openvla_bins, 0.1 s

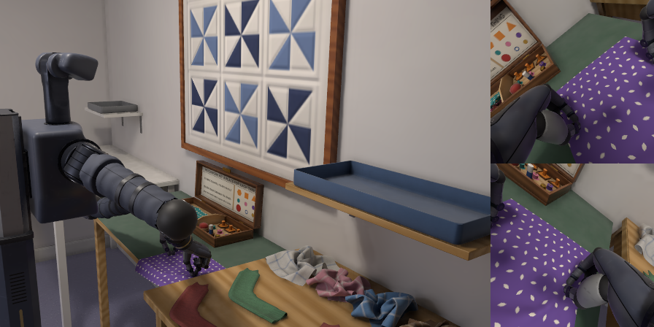R -164 353 1518, -9 95 30, 79 -11 60, 0, tips 16 40 123, 17 53 124, 7 44 67, -10 41 60, -22 41 54. L -263 316 1670, 2 99 13, -89 8 -45, 0, tips 16 -40 123, 17 -53 124, 6 -44 66, -10 -41 58, -21 -41 53. Base. Camera 705, 1 -97 -23

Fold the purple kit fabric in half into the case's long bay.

128 128 128 128 128 128 0 128 128 128 128 128 128 128 128 128 128 128 128 128 128 128 129 128 129 128 128 128 0 128 128 128 128 127 128 128 128 129 128 128 130 128 129 129 128 128 128
